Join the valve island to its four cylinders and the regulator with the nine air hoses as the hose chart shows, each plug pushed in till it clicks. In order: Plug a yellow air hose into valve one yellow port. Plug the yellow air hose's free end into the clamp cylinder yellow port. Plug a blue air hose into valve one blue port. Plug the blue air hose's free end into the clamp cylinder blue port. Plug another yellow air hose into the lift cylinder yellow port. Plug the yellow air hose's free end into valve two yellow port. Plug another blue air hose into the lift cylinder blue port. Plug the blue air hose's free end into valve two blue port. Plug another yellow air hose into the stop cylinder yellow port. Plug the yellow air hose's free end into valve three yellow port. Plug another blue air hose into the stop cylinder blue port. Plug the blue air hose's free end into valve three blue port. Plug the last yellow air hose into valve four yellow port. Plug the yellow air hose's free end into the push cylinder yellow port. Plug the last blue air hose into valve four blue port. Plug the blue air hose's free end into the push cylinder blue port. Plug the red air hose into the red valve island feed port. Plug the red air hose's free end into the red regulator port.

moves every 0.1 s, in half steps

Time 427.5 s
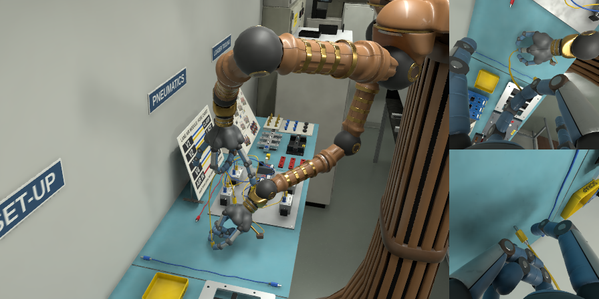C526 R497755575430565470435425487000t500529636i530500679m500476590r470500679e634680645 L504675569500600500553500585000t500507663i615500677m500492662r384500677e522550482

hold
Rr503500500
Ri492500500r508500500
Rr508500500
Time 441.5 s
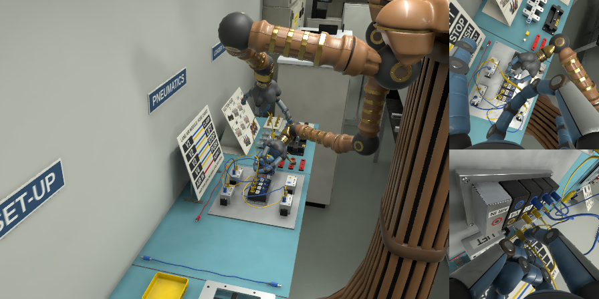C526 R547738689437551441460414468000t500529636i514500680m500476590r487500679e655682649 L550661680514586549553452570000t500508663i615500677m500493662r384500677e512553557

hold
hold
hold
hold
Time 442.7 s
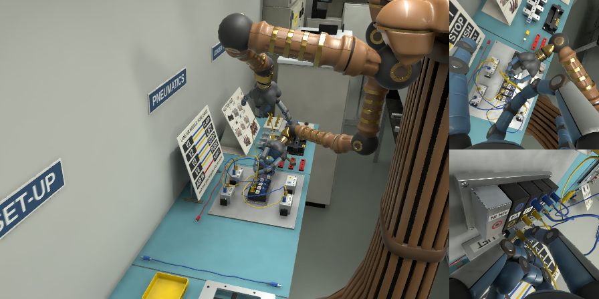C526 R548739688438551440459414470000t500529636i514500680m500476591r487500679e654682649 L550662680514586549553452570000t500508663i615500677m500493662r384500677e512554557

hold
L502498496
hold
hold
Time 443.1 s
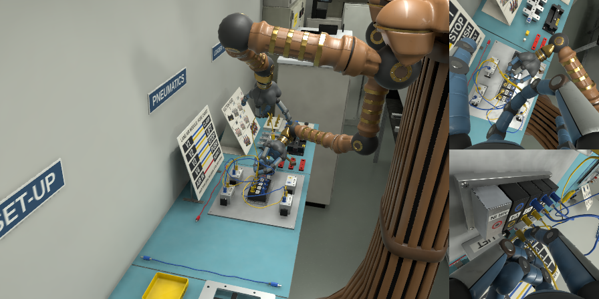C526 R548739688438551440459414470000t500529636i514500680m500476590r487500679e654682649 L550662680514586549553452570000t500508663i615500677m500493662r384500677e512554557

hold
R503502498499500503500 L502502496
R504506500 L502506496
R503506498 L502508496
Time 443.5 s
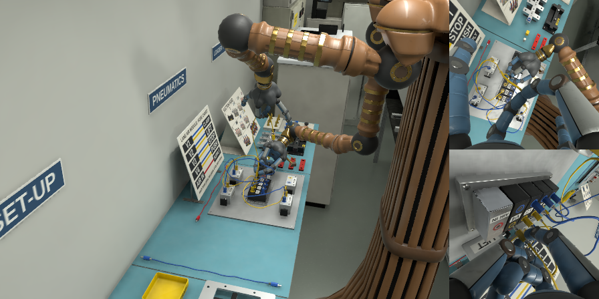C526 R548740688437550440460413470000t500529636i514500680m500476590r487500679e654682649 L550663680514586549553452570000t500508663i615500677m500493662r384500677e512555557

R502504499 L502506496
R501506497 L502504496
R501506497 L502506496
R502508496 L502508496
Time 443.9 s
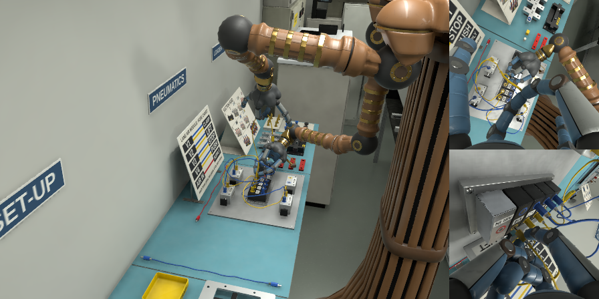C526 R548741688437550440460413470000t500529636i514500680m500476590r487500679e654682650 L550664680514586549553452570000t500508663i615500677m500493662r384500677e512556557

R503510498 L503510498
R502512499 L503510498
R502514499 L502508496
R502514499
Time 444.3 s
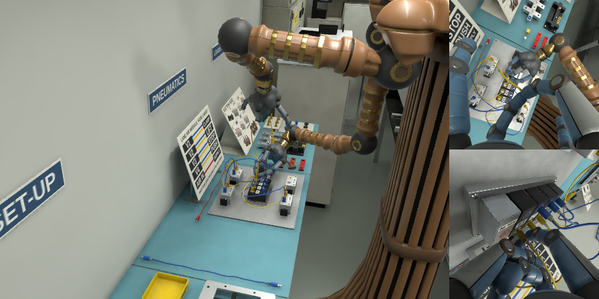C526 R548744689437550440460413470000t500529636i514503680m500476590r487503679e653682650 L551667680514586549553452570000t500508663i615500677m500493662r384500677e512558558

R503516498 L501500497
R502514496
R501512497
hold
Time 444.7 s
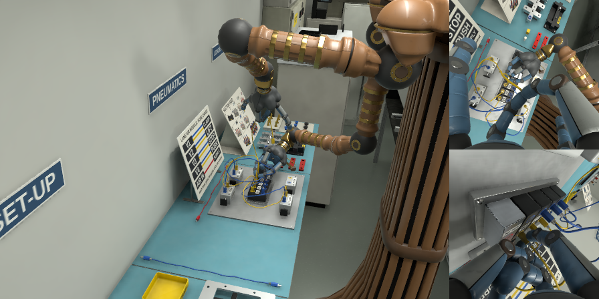C526 R548746689437549440460413470000t500529636i514505680m500476590r488506678e653682651 L550667680514586549553452570000t500508663i615500677m500493662r384500677e512558558

hold
hold
hold
hold
